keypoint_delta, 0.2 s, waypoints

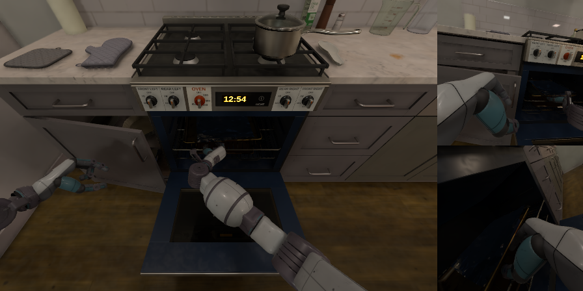R -35 695 614, -26 41 88, 96 0 28, 23, tips 21 28 153, 22 88 155, 9 55 93. L -417 530 317, 61 73 30, 19 23 -95, 23, tips 21 -28 153, 22 -88 155, 9 -54 93. Base. Head 0 49. Camera 1215, 0 75 66, 100 0 0

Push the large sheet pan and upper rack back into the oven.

R500500510504500502496500499t500500500i500500500m500500500 L500500500499499504501501496t500500500i500500500m500500500 B500500500
